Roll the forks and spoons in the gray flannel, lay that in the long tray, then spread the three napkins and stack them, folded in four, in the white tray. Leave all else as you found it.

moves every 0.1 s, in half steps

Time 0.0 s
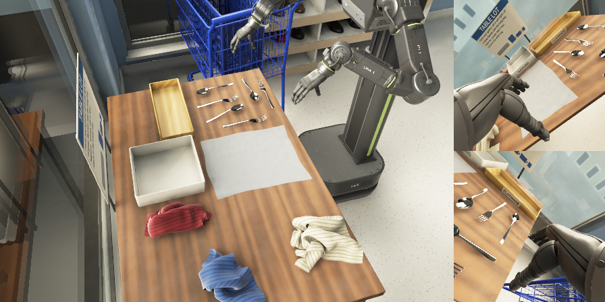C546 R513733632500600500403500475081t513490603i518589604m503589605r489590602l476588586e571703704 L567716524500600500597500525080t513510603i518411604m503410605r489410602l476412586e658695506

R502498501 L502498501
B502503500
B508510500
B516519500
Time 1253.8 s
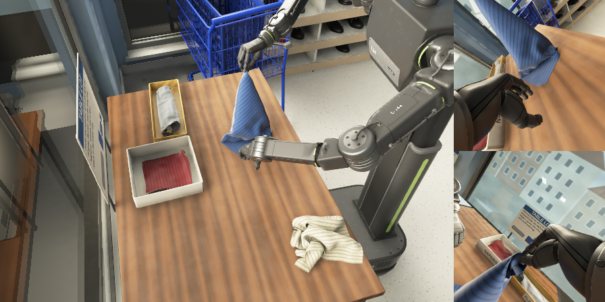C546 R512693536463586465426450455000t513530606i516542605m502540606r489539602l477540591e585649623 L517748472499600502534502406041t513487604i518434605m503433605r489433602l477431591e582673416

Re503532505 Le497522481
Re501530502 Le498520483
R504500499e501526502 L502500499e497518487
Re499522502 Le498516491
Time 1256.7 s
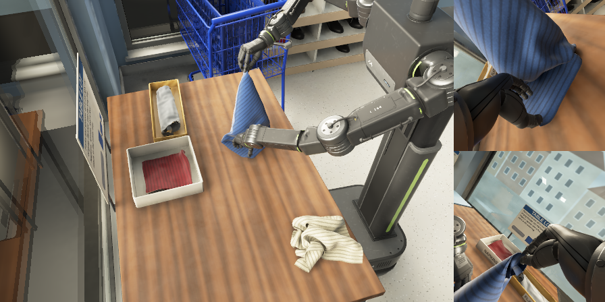C546 R512693536463586465426450455000t513530606i516542605m502540606r489539602l477540591e586655624 L512766503499600503541503409041t513487604i518434605m503433605r489433602l477431591e576689445

L502514499
L502510499
hold
hold
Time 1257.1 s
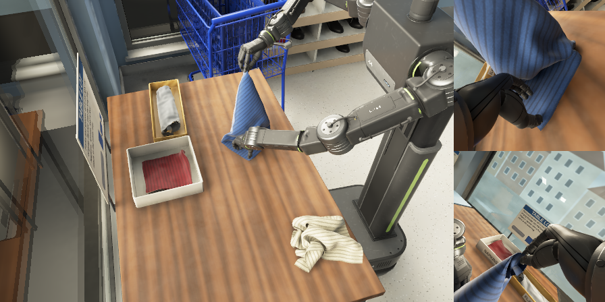C546 R512693536463586465426450455000t513530606i516542605m502540606r489539602l477540591e586655624 L512768503499600503541503409041t513488604i518434605m503433605r489433602l477431591e576690447

hold
Lt500497500i500503500m500503500r500503500l500504500
Lt500495500i500505500m500505500r500505500l500506500
Lm500505500r500505500l500506500
Li500505500m500505500r500505500l500506500
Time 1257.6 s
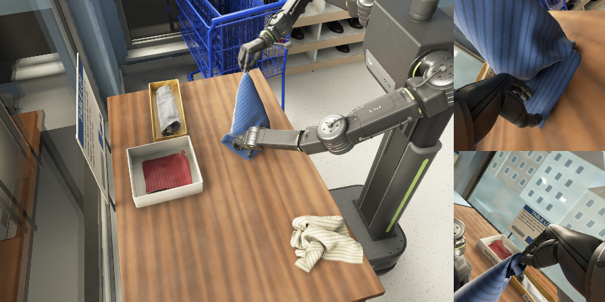C546 R512693536463586465426450455000t513530606i516542605m502540606r489539602l477540591e586655624 L512768503499600502541503409035t513485604i518438605m503437605r489437602l477437591e576690447

Lt500496500i500504500m500505500r500505500l500506500
L504502499i500504500m500505500r500505500l500505500
Lt500496500i500504500m500505500r500505500l500505500
Lt500496500i500504500m500505500r500505500l500505500
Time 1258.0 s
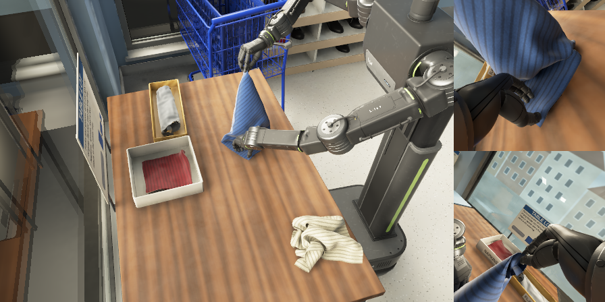C546 R512693536463586465426450455000t513530606i516542605m502540606r489539602l477540591e586655624 L512768503499600502541503409028t512483604i518442605m503443605r489442602l476443591e576690447

L502502499500500500500t500496500i500504500m500505500r500505500l501505500
Lt500495500i500505500m500505500r500505500l501505500
Lt500495500i500505500m500505500r500505500l500505500
Lt500495500i500505500m500505500r500505500l500504500
